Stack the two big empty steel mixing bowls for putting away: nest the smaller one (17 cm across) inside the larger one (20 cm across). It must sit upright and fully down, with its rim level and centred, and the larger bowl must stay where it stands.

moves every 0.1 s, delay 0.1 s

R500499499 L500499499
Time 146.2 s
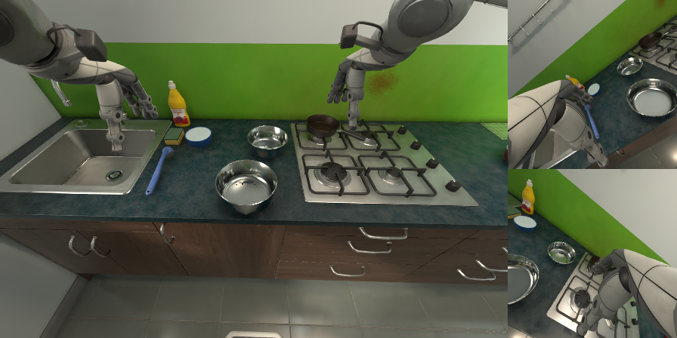C544 R550554356500600500503500600104t509490633i525612635m507613635r489613631e629515295 L443552333500600500497500400104t509510633i525388635m506387635r489387631e362528290

R497503503t501503501i500497501m500496500r500496500
R493509511501499500500t501507501i500493501m500493500r500493500
R489514518502498500500t502510500i500490500m500490500r500490500
R485517522503497501500t502510500i500490499m500490500r500490500
R484519524504497501500t501509500i500492499m500490500r500490500
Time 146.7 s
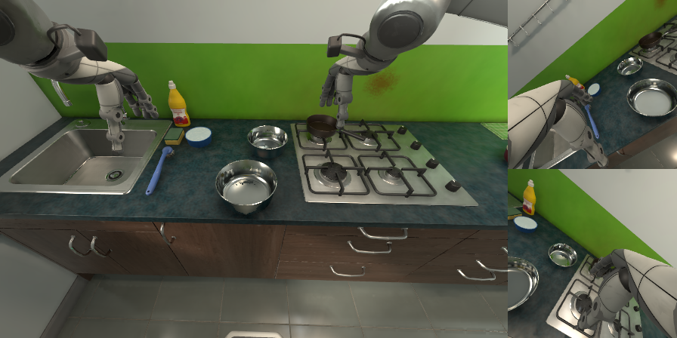C544 R546559362500600501501499600087t510500634i525602636m506603635r489604631e626517299 L443552333500600500497500400104t509510633i525388635m506387635r489387631e362528290

R484520524504496501500t501509500i500491500m500490500r500490500
R484520524504496501500t502510500i500490500m500489500r500490500
R485520524505496501500t502510500i500490500m500489500r500490500
R485520523506495501500t502510500i500490500m500490500r500490500
R485521523506495501500t500503500i500495500m500495500r500495500
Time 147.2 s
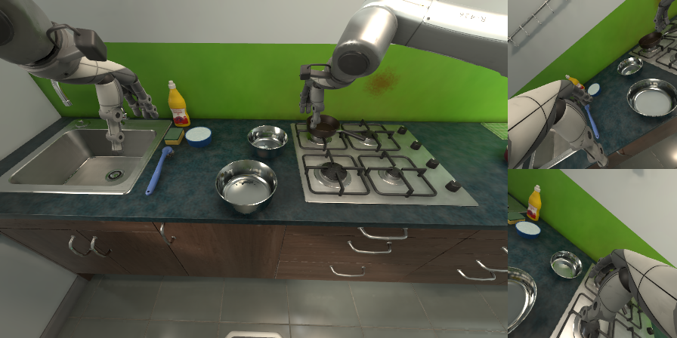C544 R537570376498600508493492599056t513515634i525587635m506586635r489587631e620524308 L443552333500600500497500400104t509510633i525388635m506387635r489387631e362527290

R485521523506495501500t500502500i500496500m500497500r500497500
R485522523506494501500t500499500i500499500
R486522523506494501500t500510498i500494499m500497499
R486523522507494501500t500501500i500499500m500499500r500499500
R486523521507494502500t500503500i500498500m500499500
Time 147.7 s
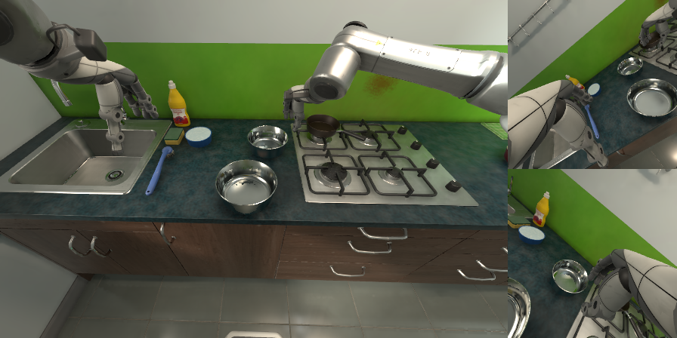C544 R528584391496598518481481596041t514522633i525579635m506580635r489582631e612535316 L443552333500600500497500400104t509510633i525388635m506387635r489387631e362527290

R487524521507493502500t500498501i500502501m500501501
R488524519507494501500m500501500
R490524516506494501500
R493522512505495501500
R496517507504497501500 L501499498
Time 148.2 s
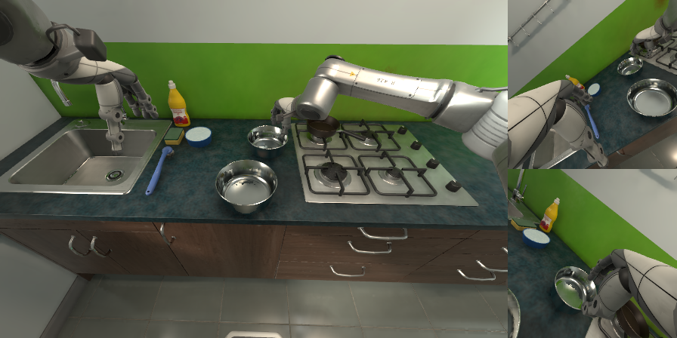C544 R521597402492596527471472591045t514520634i525581636m506581635r489582631e608545320 L443552333500600500497500400104t509510633i525388635m506387635r489387631e362527290

R498511502503498501500
hold
hold
hold
hold
hold
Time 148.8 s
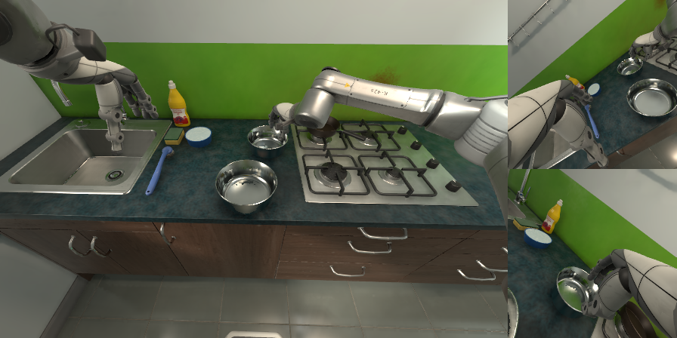C544 R521600403491595529470469590045t514520634i525581636m506582635r489582631e608547320 L443552333500600500497500400104t509510633i525388635m506387635r489387631e362527290

hold
R502498498
hold
R501499498
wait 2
R500507500t500503500i500497500m500498500r500498500
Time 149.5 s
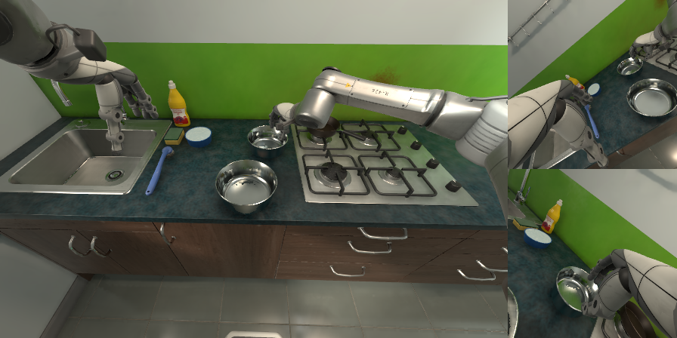C544 R521600403491595529470469590045t514520634i525581636m506582635r489582631e608547320 L443552333500600500497500400104t509510633i525388635m506387635r489387631e362527290

R500515501t501505500i500494500m500495500r500495500
R500520501t501505500i500494500r500495500
R500523502t501505500i500493500m500495500r500495500
R500524502t501504500i500493500m500495500r500495500
R500524502t501504500i500493500m500495500r500495500
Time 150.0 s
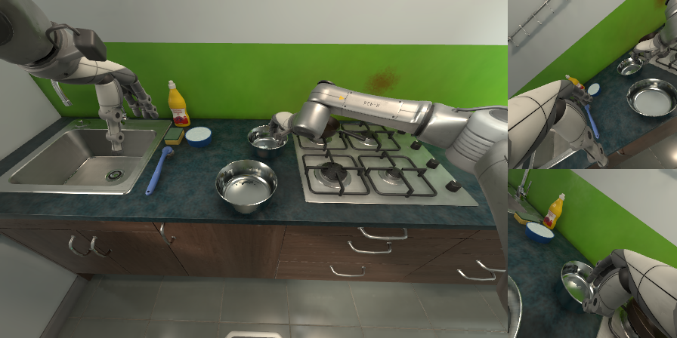C544 R521610404491595529470469590031t515527634i525572636m506575635r489575631e607552321 L443552333500600500497500400104t509510633i525388635m506387635r489387631e362527290

R500521502t501504500i500493499m500495500r500495500
R500520501t501504500i500493499m500495500r500495500
R500517501t501504500i500494500m500495500r500495500
R500514501t501504500i500496500m500495500r500495500
R500510500t501504500m500495500r500495500
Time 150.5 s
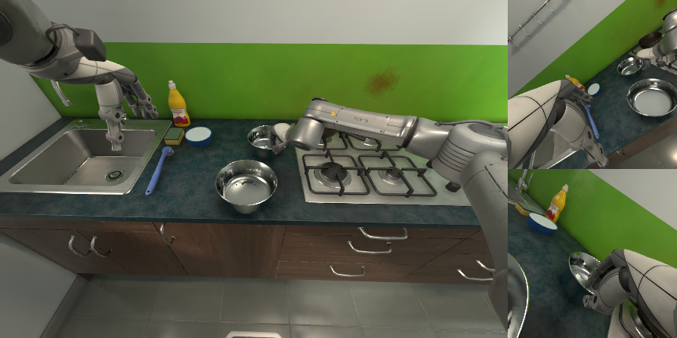C544 R520621406491595529470469590016t516533634i525562636m506567635r489567631e605559321 L443552333500600500497500400104t509510633i525388635m506387635r489387631e362527290

R500507500t501505500i500500499m500495500r500495500
R500504499t501505500i500501500m500495500r500495500
R500502499t501505500m500495500r500495500
Rt501504500m500495500r500499500
Rt501504500m500495500
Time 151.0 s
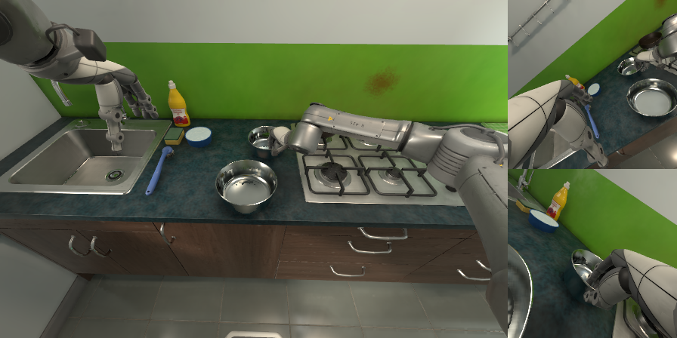C544 R520624406491595529470469590005t517540634i525563636m506559635r489560632e604562322 L443552333500600500497500400104t509510633i525388635m506387635r489387631e362527290

Rt501512496i499493498m500497498r500497499
Rt503525489i498486494m500494495r500495498
R501500499t504534482i497481491m499490493r500494497
Rt504532483i497483492r500494497
Rt503532484i496482492m499489495r500495498
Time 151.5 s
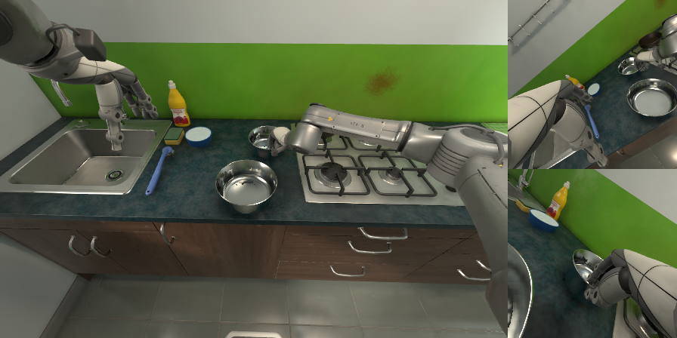C544 R520625406491595529470469590000t517544633i525559634m506558635r489560631e604562321 L443552333500600500497500400104t509510633i525388635m506387635r489387631e362527290

R501497498t502525489i497486494m500491496r500496499
R501493498501500501500t502521491i499487495m500492497r500497499
R501489499502500501500t501521491
R501482498504500501500t501521490
R500477498504500502500t501521491m499492496
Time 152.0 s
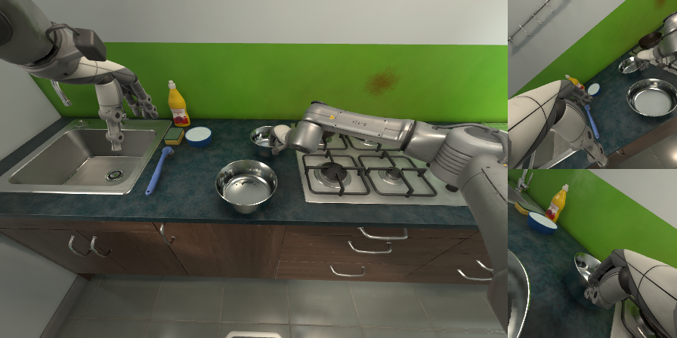C544 R520621406490594531470467590000t518544633i524561635m507558635r489559631e605561321 L443552333500600500497500400104t509510633i525388635m506387635r489387631e362527290

R500475498503500501500t501522490i498484493r500497499
R500478498503500501500t502525488i498482492m499490494r500496498
R500486499t502529486i497480491m500489494r500495498
R501495499t502530485i497479490
Rt502529485
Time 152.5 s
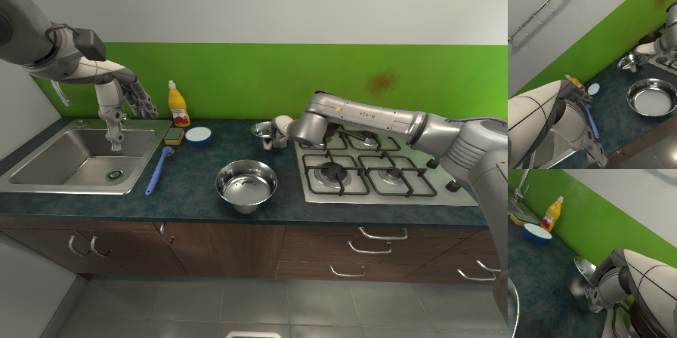C544 R520612406488593535471463588000t518545633i520561635m507558635r489558631e607557320 L443552333500600500497500400104t509510633i525388635m506387635r489387631e362527290

Rt501528486i502478490m499489494
R501497498t501528486
R501489498t501528486
R500478499t501528486i497480491m499488493r500494498
R500466499t501528486i496481491r500493497
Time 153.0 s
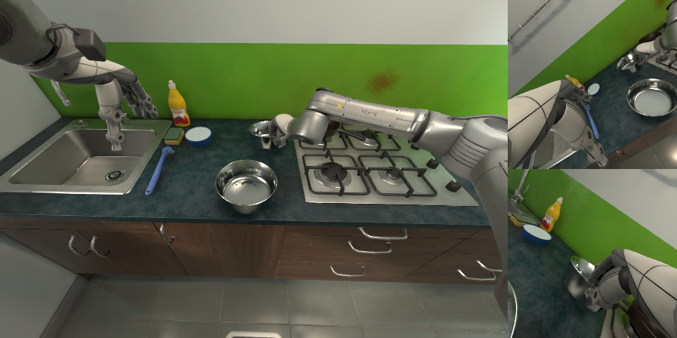C544 R520609406488593535471463588000t518545633i525560635m507558636r489560632e607556320 L443552333500600500497500400104t509510633i525388635m506387635r489387631e362527290

R501458498501499500500t501528486i498480490
R500453498501498500500t500528486i500478489
R499453494500497500500t500528486i497479490r500497499
R495464479500496500500t501530486i494484493r500492497
R490479464500495500500t501529486i497481492
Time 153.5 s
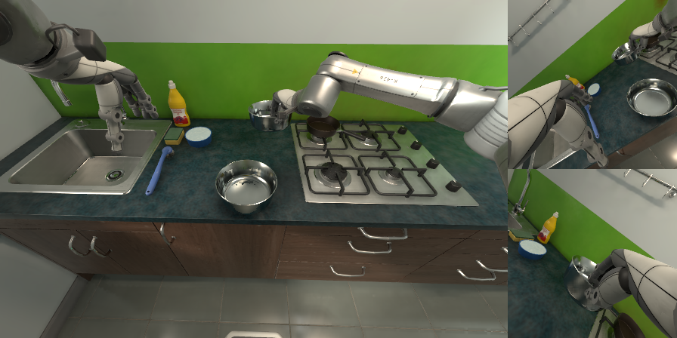C544 R519586402487593535467463587000t518545633i524561635m508557635r488558631e610541318 L443552333500600500497500400104t509510633i525388635m506387635r489387631e362527290

R486490455500495500500t500528486i498479490
R485497452500496500500t500528486
R485501452500497500500t500528486
R485502452500497500500t500527487i501478490r500498499
R485503452500497500500t499527487
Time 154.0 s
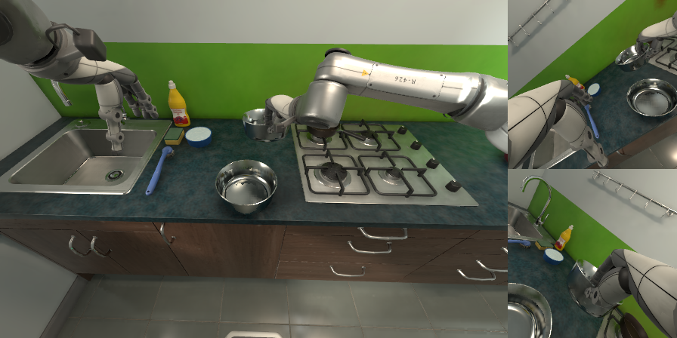C544 R512583380484593535461462584000t518545632i519560635m507557635r488556630e613539316 L443552333500600500497500400104t509510633i525388635m506387635r489387631e362527290

R485505451500497500500t499527487i500479490
R485506451500497500500t499529486i495483492m497488493r501492497
R485508453t500529486
R486511456500498500500t499528487i500479490r500496498
R488513461500498500500t499528487i498479490m501489495
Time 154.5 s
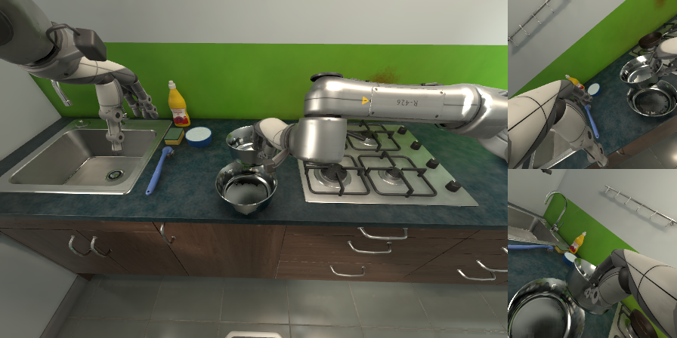C544 R503587354483592534458462582000t518545633i523561635m504557635r489557631e611541318 L443552333500600500497500400104t509510633i525388635m506387635r489387631e362527290

R491513471t499527486i500478489
R494512481500499500500t498527487m501490494r500499500
R498507490t498528487i496482492m500488493r501493497
Rt498528487i498481491
R501499498t498527487i499480490
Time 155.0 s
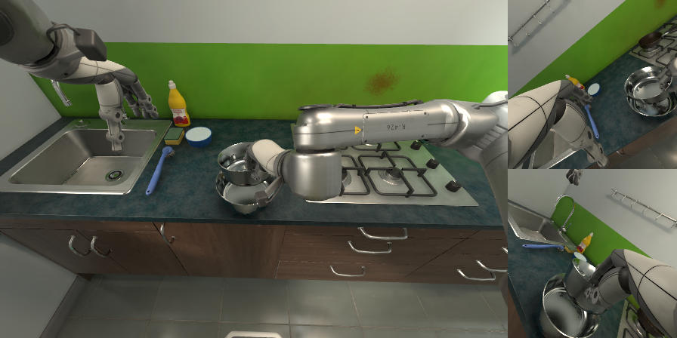C544 R500593344482593533456462582000t518545633i522560635m506557635r489557631e606546322 L444552333500600500497500400104t509510633i525388635m506387635r489387631e362527290

Rt498527487i498479490r500497499
Rt498527487i497482491r499494497
Rt498528487
R501507499t498529486i494486493r500492496
R502521499502500501500t498530486i494486494
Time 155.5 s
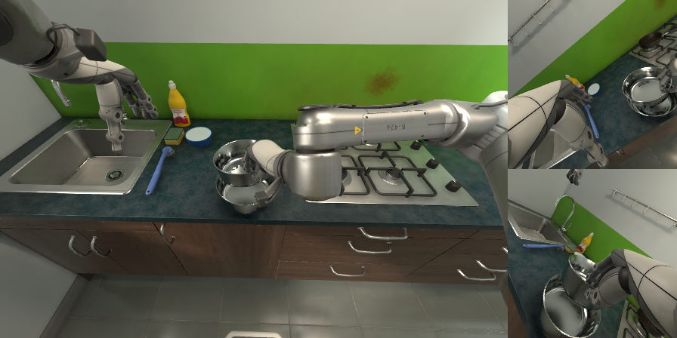C544 R500593343482593533456462582000t517543633i528558635m506557635r489560632e606546322 L443552333500600500497500400104t509510633i525388635m506387635r489387631e362527290

R503532498t498529486i495485493r500493497
R503536498502500501500t498528487i496481491r500496498
R501534498t498527487i496480490
R500529499500500500500t497527487i497479490
R500521500497500498500t497526487i500478489
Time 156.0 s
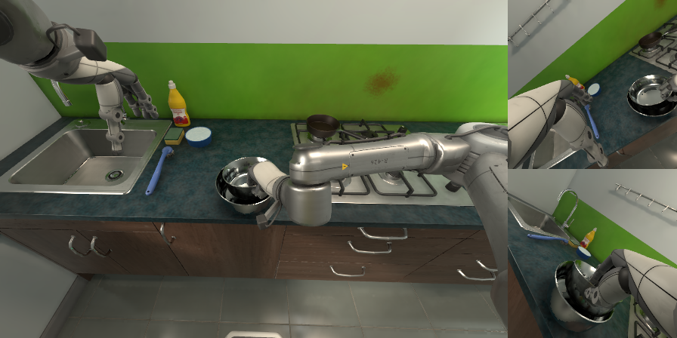C544 R500611343481592535456461581000t518545633i521561635m506557635r489557630e606559321 L443552333500600500497500400104t509510633i525388635m506387635r489387631e362527290

R500514500494500497500t497527487i497480490r500497499
R500509501491500495500t497529486i495487494r500492497
R499508502487500493500t497529487i495486494r500494497
R499506503484500491500t498530486i494488494r500492497
R499505503483500491500t497529487i496485493r500495498
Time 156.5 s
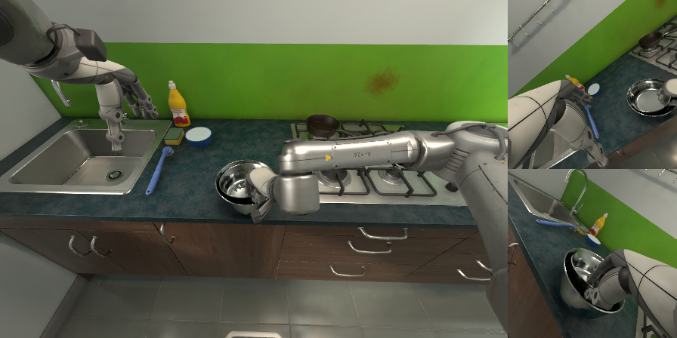C544 R500619344491598518453480586000t517543633i526559635m506556635r489558631e603559322 L443552333500600500497500400104t509510633i525388635m506387635r489387631e362527290

R499503502487500493500t497528486i496483492
Rt497529486
Rt497529486
R501499499500500500500t497529486i500483492
R501499499t497529486
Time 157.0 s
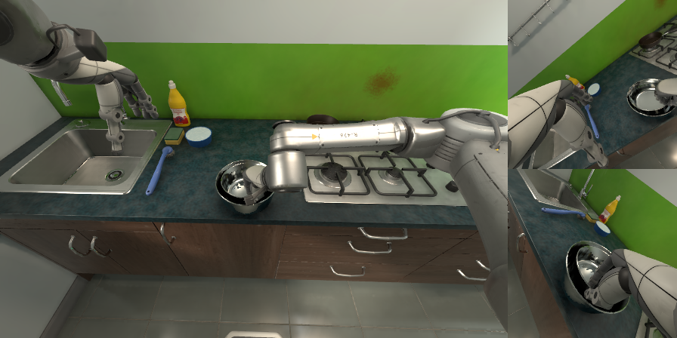C544 R500621344499600503452497588000t517543633i520557634m506556634r489556630e599554325 L444552333500600500497500400104t509510633i525388635m506387635r489387631e362527290

Rt497529486
Rt500501500i499505500m500507500r500507500
Rt500501500i497507500
Rt500501500i497508501m499507500r501510502
Rt500501500i497510502m499508500r501512503
Ri498511502m500509501r501512502
